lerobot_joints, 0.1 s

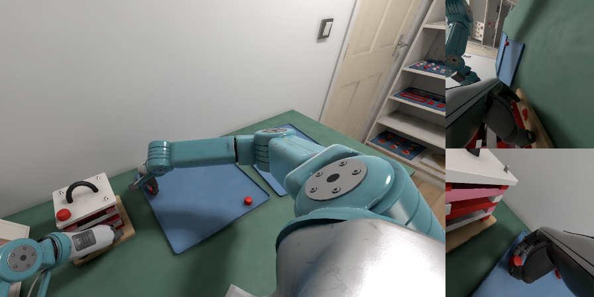R joints 53 54 -58 92 34 -62 60, 569 -370 23, 0 0 -100, 94 -33 0, 19, tips 15 29 124, 23 62 125, 6 64 125. L joints 71 -6 -84 51 91 -38 -82, 540 -167 23, 46 -22 -86, 40 92 -2, 45, tips 10 -5 124, 13 -88 125, 6 -43 73. Torso joints 290. Base. Head -59 37. Camera 118 -74 559, 41 -68 -60, -86 -52 0
{"right_j1.pos": 52.8, "right_j2.pos": 54.4, "right_j3.pos": -58.3, "right_j4.pos": 91.6, "right_j5.pos": 33.7, "right_j6.pos": -62.3, "right_j7.pos": 60.3, "right_grip.pos": 20, "right_thumb_x.pos": 15.4, "right_thumb_y.pos": 29.1, "right_thumb_z.pos": 123.8, "right_index_x.pos": 23.3, "right_index_y.pos": 62.1, "right_index_z.pos": 124.8, "right_middle_x.pos": 6.4, "right_middle_y.pos": 63.7, "right_middle_z.pos": 124.9, "left_j1.pos": 71.5, "left_j2.pos": -5.9, "left_j3.pos": -84.2, "left_j4.pos": 50.8, "left_j5.pos": 91.3, "left_j6.pos": -37.9, "left_j7.pos": -81.5, "left_grip.pos": 47, "left_thumb_x.pos": 10.5, "left_thumb_y.pos": -5.4, "left_thumb_z.pos": 123.5, "left_index_x.pos": 13.1, "left_index_y.pos": -88.4, "left_index_z.pos": 125.4, "left_middle_x.pos": 6.4, "left_middle_y.pos": -43.3, "left_middle_z.pos": 72.9, "t1.pos": 289.7, "forward.pos": 0.0, "left.pos": 0.0, "turn_left.pos": 0.0, "pan.pos": -58.9, "tilt.pos": 37.2}

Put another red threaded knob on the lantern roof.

{"right_j1.pos": 53.3, "right_j2.pos": 54.6, "right_j3.pos": -58.1, "right_j4.pos": 92.0, "right_j5.pos": 34.3, "right_j6.pos": -63.0, "right_j7.pos": 59.9, "right_grip.pos": 4, "right_thumb_x.pos": 15.5, "right_thumb_y.pos": 35.9, "right_thumb_z.pos": 122.3, "right_index_x.pos": 22.8, "right_index_y.pos": 59.5, "right_index_z.pos": 123.5, "right_middle_x.pos": 6.4, "right_middle_y.pos": 60.0, "right_middle_z.pos": 123.4, "left_j1.pos": 70.8, "left_j2.pos": -6.6, "left_j3.pos": -84.2, "left_j4.pos": 48.8, "left_j5.pos": 91.8, "left_j6.pos": -38.3, "left_j7.pos": -82.8, "left_grip.pos": 47, "left_thumb_x.pos": 15.5, "left_thumb_y.pos": -5.2, "left_thumb_z.pos": 124.0, "left_index_x.pos": 15.4, "left_index_y.pos": -87.5, "left_index_z.pos": 125.6, "left_middle_x.pos": 6.4, "left_middle_y.pos": -43.4, "left_middle_z.pos": 72.4, "t1.pos": 289.2, "forward.pos": -0.1, "left.pos": -0.1, "turn_left.pos": 0.0, "pan.pos": -58.8, "tilt.pos": 37.2}
